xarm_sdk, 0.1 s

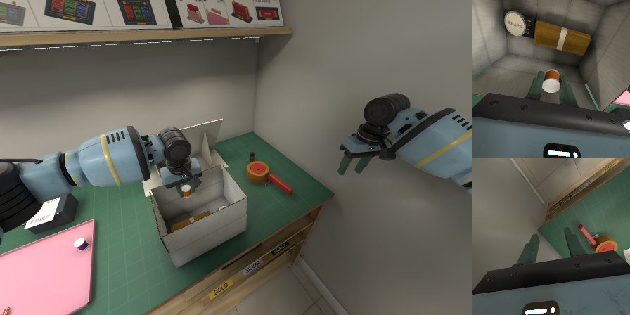R 530 -399 244, 3 0 -100, -8 100 0, 50. L 538 142 166, 11 4 -99, -43 90 -1, 29. Base. Camera 134 -5 627, 78 -5 -62, -6 -100 0
right.set_servo_cartesian([529.6, -399.3, 244.0, -179.7, 1.8, -175.6])
right.set_gripper_position(386)
left.set_servo_cartesian([538.3, 142.2, 166.1, -179.3, 6.6, -154.6])
left.set_gripper_position(223)
base.move(0.0, 0.0, 0.0)

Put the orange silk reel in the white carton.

right.set_servo_cartesian([529.5, -399.5, 244.7, -179.7, 1.8, -175.6])
left.set_servo_cartesian([538.3, 143.2, 114.1, -179.2, 6.7, -154.7])
left.set_gripper_position(3)
base.move(0.0, 0.1, 0.0)
